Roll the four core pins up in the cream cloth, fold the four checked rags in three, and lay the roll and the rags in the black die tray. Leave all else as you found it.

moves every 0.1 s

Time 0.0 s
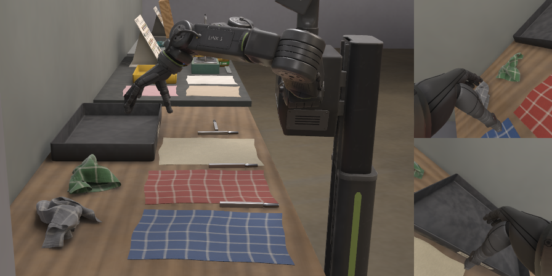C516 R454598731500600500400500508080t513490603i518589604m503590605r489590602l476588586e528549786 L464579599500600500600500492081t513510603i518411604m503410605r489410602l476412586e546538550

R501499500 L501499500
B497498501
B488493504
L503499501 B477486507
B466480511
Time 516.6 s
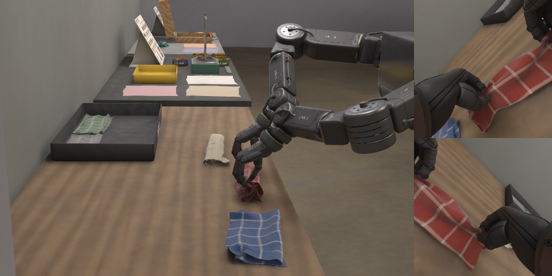C516 R528629654497600500400497504001t513536602i518550604m504549604r489547603l477548591e566549718 L526629612497600500600503493002t514465602i518449605m504451605r490453603l477453592e584573543

R502493500
Rm500496499r500498500e500495499 Lr500502500
Rt502513495 Lt500486494i499512496l500501500
Rt502513494l500499500 L501499500
Rt502514494i499490496m500496498
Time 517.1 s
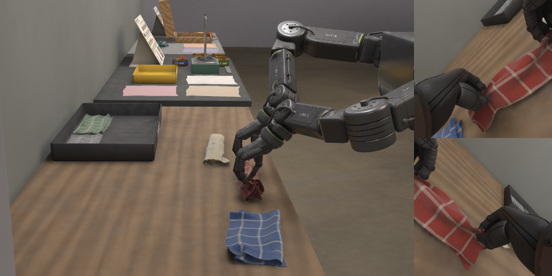C516 R528627654497600500400497504000t513536602i518549605m503549605r489546603l477547591e566547718 L527628612497600500600503493002t515465602i518449605m504451605r490454603l477454592e584572543

Ri499489496m500495498r500498500 L501499501
Lr500502499
Lm500505498
hold
Rl500499500
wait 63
R501492501500499502500 L501492500500500501500
R501485501500499503500 L501485500500499503500
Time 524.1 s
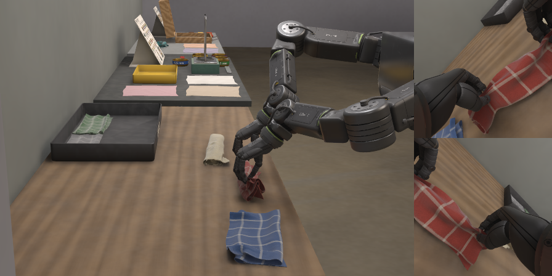C516 R528627654496600500400496504000t513536602i518549605m503548605r489545603l477545591e566547718 L527627612497600500600503493002t515465603i518450605m504451605r489455603l477454592e584572543

R501477501500498504500 L501477500500498504500e499489498
R501473500500498505500 L502473500500498505500
R500470501500497506500 L501470501500498506500
R499469501500497507500 L501469501500497507500e497485500
R496469502500497509500e506484507 L499468502500497509500e496478500
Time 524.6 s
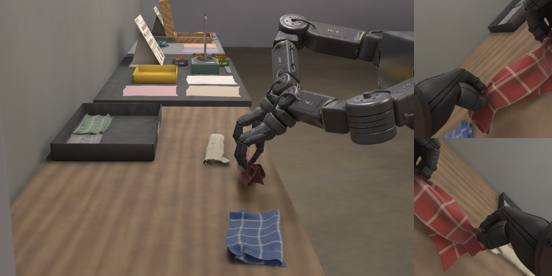C516 R527616654489599500401489500000t513536602i518549605m503548605r489545603l477545591e568542721 L526616612489599500599511496002t515465603i518450605m504451605r489455603l477454592e584568541

R494470504500497510500e506484507 L498469504500497510500e493474502
R492471505500497511500 L496471505500497511500e493473505
R491473506500497510500 L495473506500497510500e493475506
R490477506500497509500 L494477506499497509500e493479507
R491481506500498508500 L495481506499498507500e493484508
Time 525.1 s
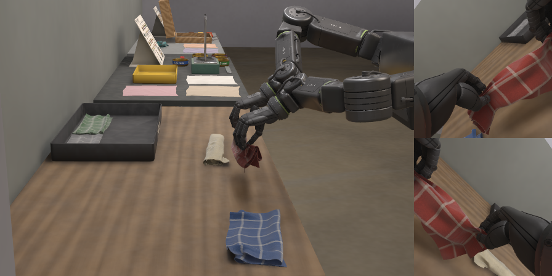C516 R524605655476597499403476496000t513536602i518549605m503548605r489545603l477545591e571536725 L524605614476597500597524500001t514465603i518450605m504451605r489455603l477454592e582557543

R494488504 L497488505500499505500e496491505
Le498495503
L500497500500500501500
hold
hold
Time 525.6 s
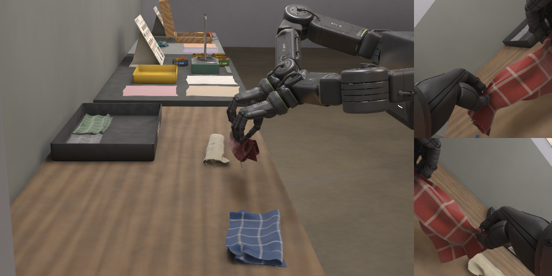C516 R521602657471596499405471495000t513536602i518549605m503548605r489545603l477545591e571535726 L523601615471596499596529502001t514465603i518450605m504451605r489455603l477454592e581554544

L501500500
hold
hold
L501500500
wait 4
R501492502 L501493502e499492502
R500485504 L500486504e497480506
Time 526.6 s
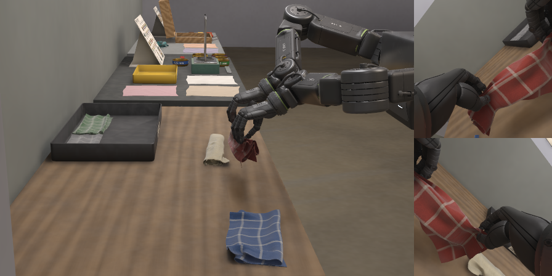C516 R521601657471596499405471495000t513536602i518549605m503548605r489545603l477545591e572535726 L523601615471596499596529502001t514465603i518450605m504451605r489455603l477454592e581554544

R499478506 L500478506e497472507
R499473507 L499473507e497468510
R499471508 L499471507e499467509
R498470507 L499471507e500466510
R498473506 L499473507e501467511
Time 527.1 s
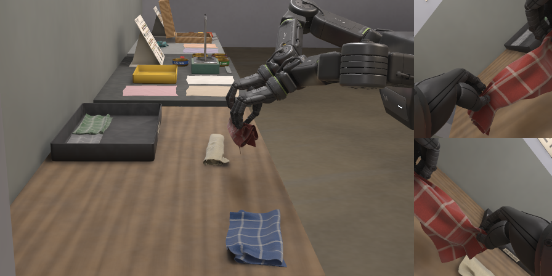C516 R520592659471596499405471495000t513536602i518549605m503548605r489545603l477545591e576529730 L522592618471596499596529501001t514465603i518450605m504451605r489455603l477454592e580541547

R499477506 L499477506e502470510
R500485504 L500484504e502479507
hold
hold
hold
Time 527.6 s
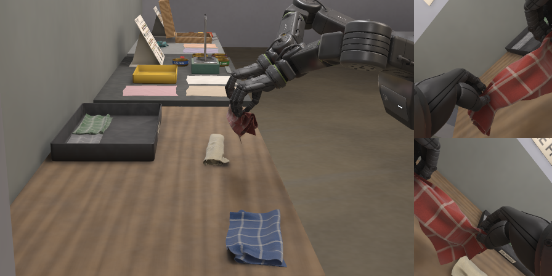C516 R520585661471596499405471495000t513536602i518549605m503548605r489545603l477545591e578526732 L521585620471596499596529502001t514465603i518450605m504451605r489455603l477454592e581533550

hold
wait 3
R501499500
hold
hold
B501499500
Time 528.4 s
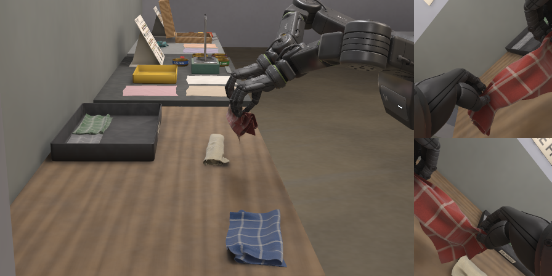C516 R520585661471596499405471495000t513536602i518549605m503548605r489545603l477545591e578526732 L521585620471596499596529502001t514465603i518450605m504451605r489455603l477454592e581533550

B503494500
L501499500 B505488500
B508481500
B512475500
B515469499
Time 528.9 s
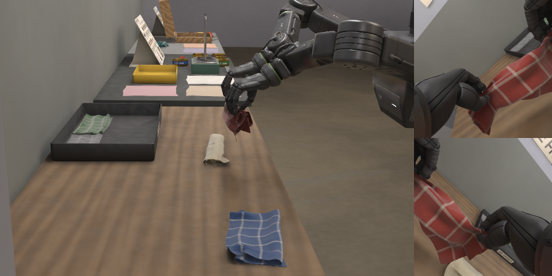C516 R516585668471596499405471495000t513536602i518549605m503548605r489545603l477545591e574526739 L518585626471596499596529502001t514465603i518450605m504451605r489455603l477454592e577533557

B517463499
B519457499
B522453500
B524449500
B525445499
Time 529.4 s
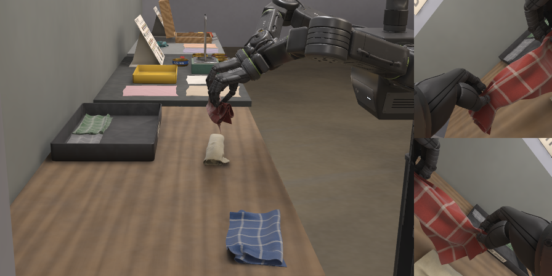C516 R504585691471596499405471495000t513536602i518549605m503548605r489545603l477545591e562526762 L506585649471596499596529501001t514465603i518450605m504451605r489455603l477454592e565533580

B527441499
B529438499
B530435499
B530434499
B530433499
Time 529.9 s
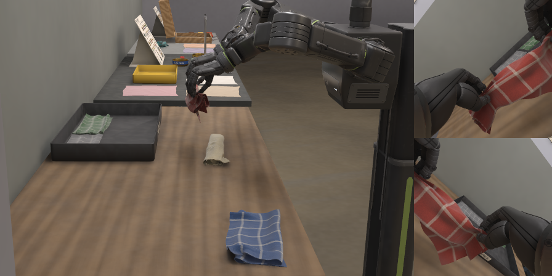C516 R488585724471596499404471496000t513536602i518549605m503548605r489545603l477545591e546526794 L489585683471596499596529501001t514465603i518450605m504451605r489455603l477454592e548533613

B531433499
B531433499
B531434499
B530435499
B529437499
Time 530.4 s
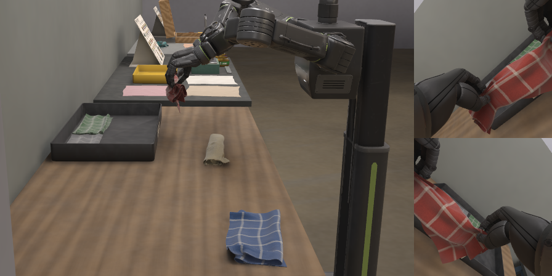C516 R470585760471596499404471496000t513536602i518549605m503548605r489545603l477545591e529526830 L471585718471596499596529501001t514465603i518450605m504451605r489455603l477454592e530533648

B527440500
B526444500
B524448499
B522452499
B520456499
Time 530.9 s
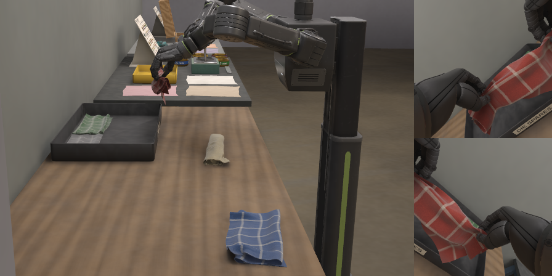C516 R456585789471596499404471496000t513536602i518549605m503548605r489545603l477545591e515526859 L457585748471596499596529500001t514465603i518450605m504451605r489455603l477454592e516532677

B518462500
B515468500
B512473500
B509479499
B506486500
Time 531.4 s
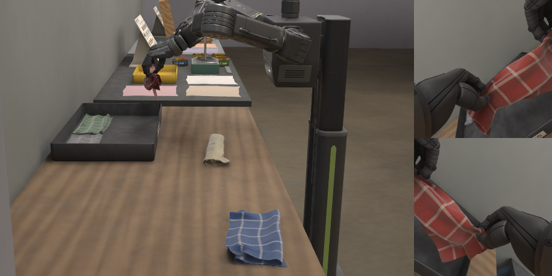C516 R448585805471596499404471496000t513536602i518549605m503548605r489545603l477545591e507526875 L449585764471596499596529500001t514465603i518450605m504451605r489455603l477454592e507532693

B504493500
hold
hold
hold
hold
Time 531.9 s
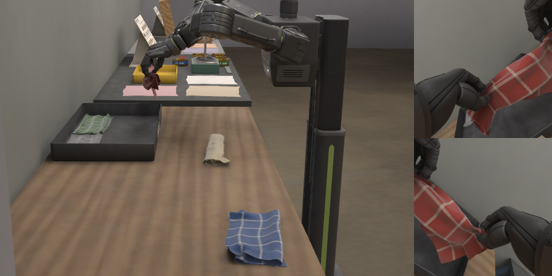C516 R447585806471596499404471496000t513536602i518549605m503548605r489545603l477545591e506526877 L448585765471596499596529500001t514465603i518450605m504451605r489455603l477454592e506532695

hold
hold
hold
hold
R501503501 L501503501
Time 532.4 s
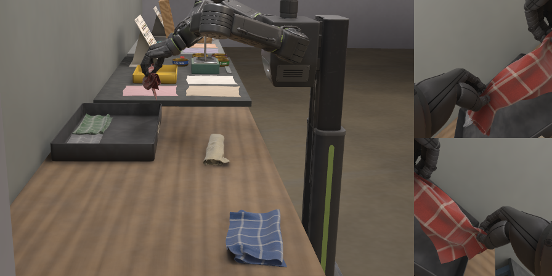C516 R447585807471596499404471496000t513536602i518549605m503548605r489545603l477545591e506526877 L448585766471596499596529500001t514465603i518450605m504451605r489455603l477454592e506533695

R500508502 L501508502e497499506
R499513503500499500500 L500513503e496498508
R498516504 L499516504500499500500e495498510
R498518504 L499518504e494502509
R498520504 L499519504
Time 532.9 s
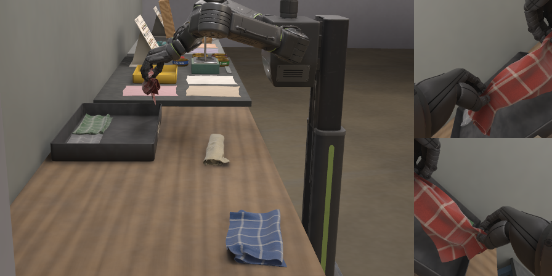C516 R446590808471596499404471496000t513536602i518549605m503548605r489545603l477545591e505529877 L447590767471596499596529501001t514465603i518450605m504451605r489455603l477454592e505532698

R498521504500499500500 L499521503
R498523503 L498523503
R498524503 L498525502
R497526502e493515496 L497526502
R496526502e493514495 L496525501
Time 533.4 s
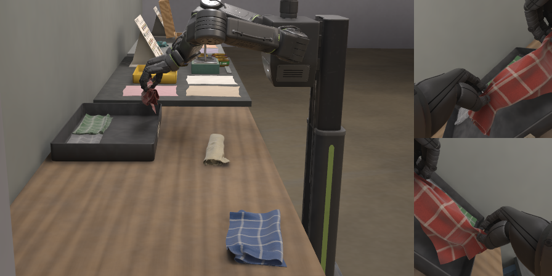C516 R444600809471596499404471495000t513536602i518549605m503548605r489545603l477545591e503535878 L446600768471596499596529501001t514465603i518450605m504451605r489455603l477454592e502538700

R493525501500500501500 L493525501500499501500
R490523500 L489523500
R485521499500500502500 L485522499
R482520499 L483521499500500501500
R481520499 L481520498500500502500
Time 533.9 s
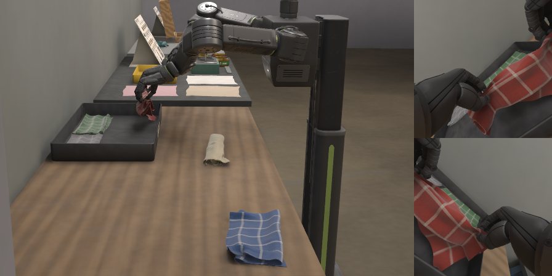C516 R439610809470595499405470495000t513536602i518549605m503548605r489545603l477545591e499542875 L441610768470595499595530502001t514465603i518450605m504451605r489455603l477454592e499545703

R481519499500500502500 L481519498
R482518499e493513490 L482518499500500502500
R482518499e493513489 L483517499
R483517499500500502500e493512488 L483517499500500502500
R484516499 L484516499
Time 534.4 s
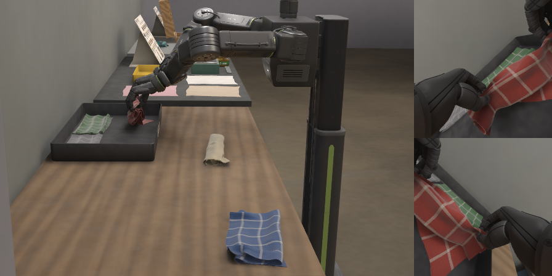C516 R431619809468595499405468495000t513536602i518550605m503548605r489545603l477545591e496547871 L432618768468595498595532502001t514465603i518450605m504451605r489455603l477454592e497551706

R485514499 L484515499500501502500
R485513500 L485513499
R486511500499500502500 L486511499500500502500
R488510500 L488509499
R490508499 L490508500
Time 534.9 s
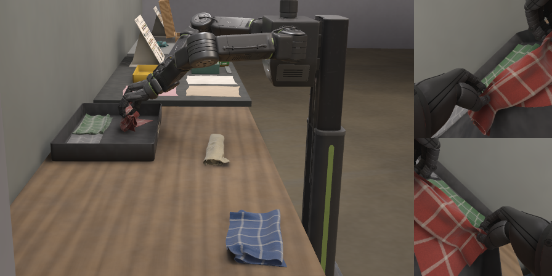C516 R424624809467594499406467495000t513536602i518550605m503548605r489545603l477545591e495552867 L425624767467594498594533502001t514465603i518450605m504451605r489455603l477454592e496556709

R494505499500500501500 L494505500
hold
hold
hold
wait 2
R502496500 L502496499
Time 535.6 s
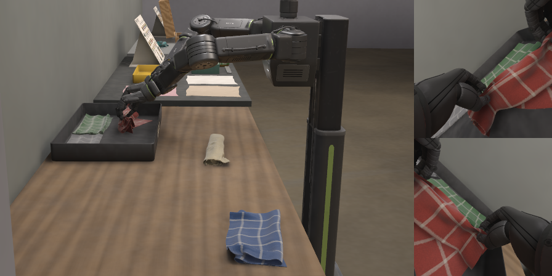C516 R422626809466594499406466495000t513536602i518550605m503548605r489545603l477545591e494554866 L424626768466594498594534502001t514465603i518450605m504451605r489455603l477454592e496558710

R504493500 L504493499
R507490500 L507490499
R509490500 L509490499500500501500
R511492500e501494502 L512492499
R514495500e501494502 L514495500
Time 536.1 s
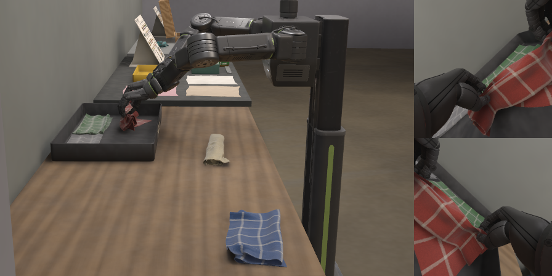C516 R424623809466594499406466495000t513536602i518550605m503548605r489545603l477545591e495552868 L426623767466594498594534502001t514465603i518450605m504451605r489455603l477454592e496556708

R517497500 L516498500
R518498501 L517499500e501496496
R514500500 L514500500
R508502500 L509501500
R502505500 L503505500
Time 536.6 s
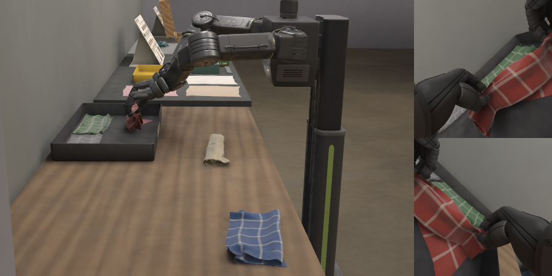C516 R430623809466594499406466495000t513536602i518550605m503548605r489545603l477545591e496551870 L432622767465594499594535502001t514465603i518450605m504451605r489455603l477454592e497555707

R498508500 L498508499
R495510500 L495510500
R494510500 L493510499
R496507500
L498503499
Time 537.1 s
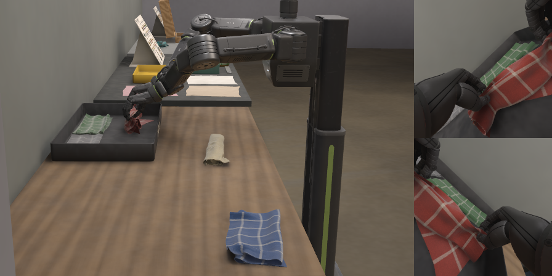C516 R428626809466594499406466495000t513536602i518550605m503548605r489545603l477545591e495554869 L429626767466594499594535502001t514465603i518450605m504451605r489455603l477454592e497558708

hold
R501499500
hold
hold
R501504500501500499500 L501504500500500499500
R502509499501500498500 L502509501500500497500
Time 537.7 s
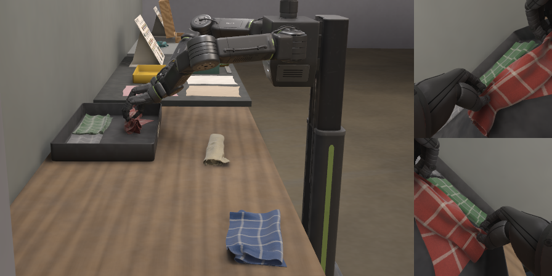C516 R428627809466594499406466495000t513536602i518550605m503548605r489545603l477545591e495554868 L429627767466594499594534502001t514465603i518450605m504451605r489455603l477454592e497558708

R502512499501500496500 L502512501501500496500
R502511499500500495500 L502511500501501495500
R502509500500500494500 L502509500501501494500
R502507500500500494500 L502507500500500493500
R501506500501500493500e499503497 L502506500500500493500
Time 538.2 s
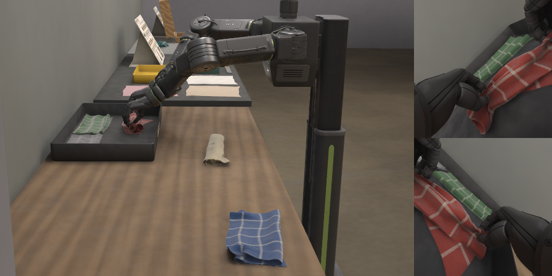C516 R429632809474597499404474495000t513536602i518549605m503548605r489545603l477545591e494555867 L430632767474597499597526502001t514465603i518450605m504451605r489455603l477454592e496560709

R501505500501500492500e500504499 L501505500500500492500
R501504500500500492500e498503496 L501504500500500493500
R500502500500500493500 L500502500500500493500e498494506
R500501500500500494500 L501502500500500494500
R500500500500500495500 L500501499500500495500
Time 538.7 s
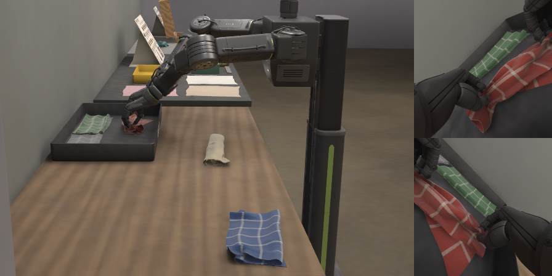C516 R429633809483599500402483495000t513536602i518549605m503548605r489545603l477545591e494555866 L430633768483599499599517501002t515465603i518450605m504451605r489455603l477454592e496558711

hold
L501501499500500498500
hold
L501501500
hold
hold
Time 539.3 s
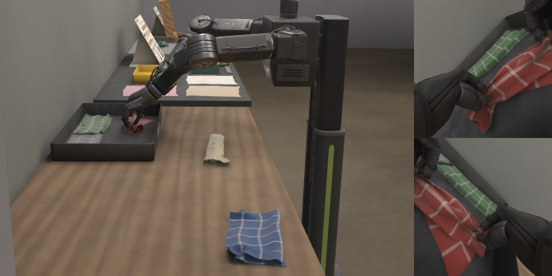C516 R429634809486599500401486495000t513536602i518549605m503548605r489545603l477545591e494555865 L430633768486599500599514502002t515465603i518450605m504451605r489455603l477454592e496557711

hold
Lt500485494
R501500499
hold
Li499513496l500501500
hold
Lm500506498
Lt500484493i498513495r500502499
Ll500501500
Lr500503500
hold
R501500500
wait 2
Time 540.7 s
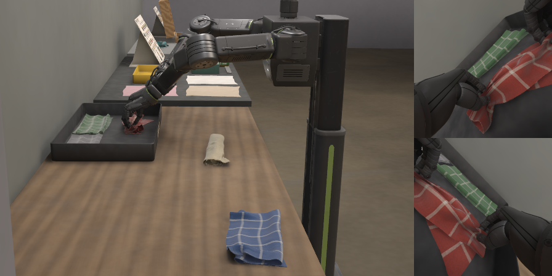C516 R429634809486599500401486495000t513536602i518549605m503548605r489545603l477545591e494555865 L430633768486599500599514501001t514465603i517450606m503452605r489456603l477456592e496557711

R498498500500500499500 L499499499500500499500
R496497500500500498500 L497498498500500498500
R494497500500500496500 L494497498500500496500
R493498500500500495500 L493498498500499495500
R493499500501500495500 L492499499500499495500i500513495
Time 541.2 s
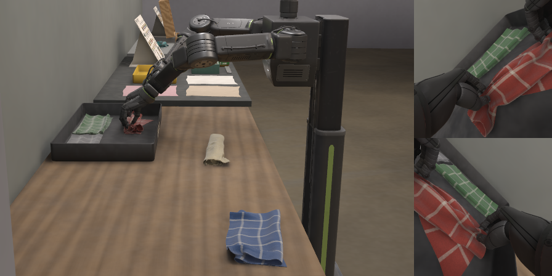C516 R427633809490599500401490495000t513536602i518549605m503548605r489545603l477545591e493554864 L429633767490599499599510502001t514465603i517450606m503452605r489456603l477456592e495557712

R492500500501500495500 L492500499501500495500
R493500499500500495500 L493500500501500496500
R494501499500500496500 L494501499500500496500
L497501500500500498500
hold
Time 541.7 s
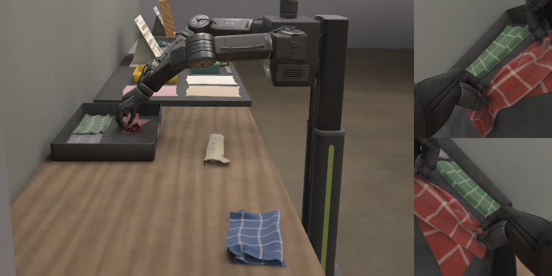C516 R424634808496600500400496495000t513536602i518549605m503548605r489545603l477545591e492554861 L425633767496600500600504502001t514465603i518450606m503452605r489456603l477456592e495557715

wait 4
L501500499
hold
hold
R501500500500500498500t502513495i499490497 L501501499500500498500t500485494i499512496r501501499
R501501500500500497500t501504498i500495498m500499499r500502499l499504500 L501502499500500497500t499494498i499507498m500502499r500498499l500496500
R501501500499500496500t500495501i500501500m500502500r500506499l499506500 L501502499500500496500t498504500i499500499m500497499r500493499l500492500
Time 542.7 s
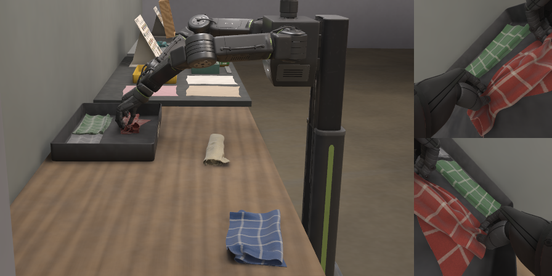C516 R424634808498600500400498494001t513535603i518549605m503548604r489546602l477547591e492554860 L425634767498600500600502502002t514466604i518451606m503452605r489455603l477454592e495557715

R501502501500500496500t500492502i500502500m500503501r500507499l500506500 L501502500500500496500t498506501i499499499m500497500l500493500
R501501501500501496500t500488502i500507501m500507501r500508500l500507500 L501501500500501496500t498511501i499495499m500493500r500491500l500493500
R502501500500500496500t500492501i500504500m501506501r500504500 L501501500500500496500t499508501i500496500m500497501r500496500
R502500500500500496500t500492500i500506500m501508500r500506500l500508500 L502501500500500496500t500509500i500493500m500494500r500493500l500493500
R502501500500500496500t500499500i500501500m500504500r500502500l500503500 L502501500500500496500t500502500i500498500m500498500r500498500l500496500
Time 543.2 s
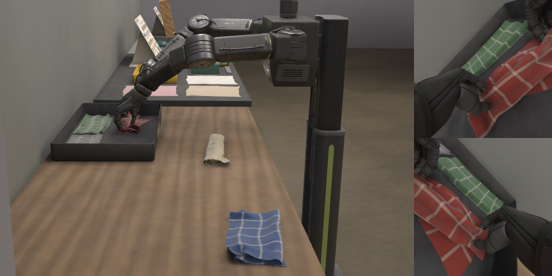C516 R424634809504600500400504495020t513523604i518555605m504556605r489555602l477557592e492554859 L426635767505600500600495502020t512478604i517445605m503445605r489445602l477444592e494558716

Rt500495500i500506500m500509500r500507500l500507500 Lt500506500i500494500m500493500r500493500l500492500
Rt500498500i500503500m500506500r500503500l500503500 L502501500t500502500i500498500m500495500r500497500l500497500
R502501500t500493500i500507500m500510500r500507500l500507500 Lt500507500i500492500m500490500r500493500l500493500
Ri500506500m500509500 Li500492500m500491500
Ri500506500 Lm500492500
